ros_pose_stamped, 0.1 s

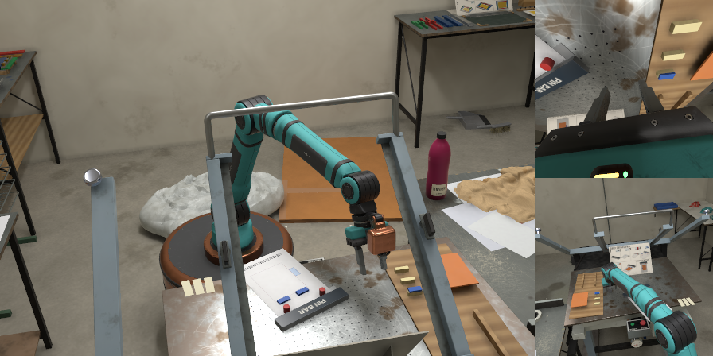R 958 -174 86, 39 -18 -90, 41 91 0, 51. Base. Camera 1736 -1171 1090, -67 55 -49, 66 75 -6
pose: {position: {x: 0.9581, y: -0.1741, z: 0.0864}, orientation: {x: 0.207, y: 0.954, z: -0.047, w: 0.213}}
gripper: {position: 0.0508}
base: {forward: 0.0000, left: 0.0000, turn_left: 0.000}

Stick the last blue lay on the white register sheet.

pose: {position: {x: 1.0122, y: -0.1184, z: 0.0845}, orientation: {x: 0.255, y: 0.941, z: -0.058, w: 0.214}}
gripper: {position: 0.0548}
